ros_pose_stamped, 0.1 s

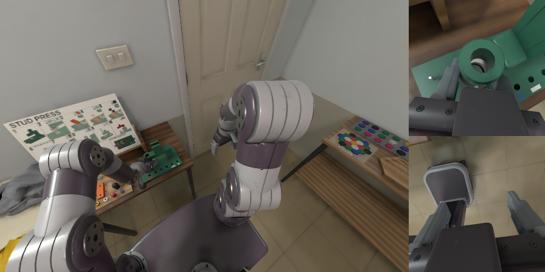R 276 -309 195, 0 0 -100, 0 -100 0, 94. L 493 24 37, 58 -38 -72, -55 -83 0, 49. Base. Camera 7 -40 733, 54 -33 -77, -52 -86 0
right_pose: {position: {x: 0.2758, y: -0.3089, z: 0.1951}, orientation: {x: -1.000, y: 0.000, z: 0.001, w: 0.001}}
right_gripper: {position: 0.0940}
left_pose: {position: {x: 0.4931, y: 0.0235, z: 0.0371}, orientation: {x: 0.888, y: -0.267, z: 0.360, w: 0.107}}
left_gripper: {position: 0.0492}
base: {forward: 0.0000, left: 0.0000, turn_left: 0.000}

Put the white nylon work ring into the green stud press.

right_pose: {position: {x: 0.2759, y: -0.3090, z: 0.1950}, orientation: {x: -1.000, y: 0.000, z: 0.000, w: 0.000}}
left_pose: {position: {x: 0.4938, y: 0.0246, z: 0.0370}, orientation: {x: 0.887, y: -0.268, z: 0.360, w: 0.108}}
left_gripper: {position: 0.0440}
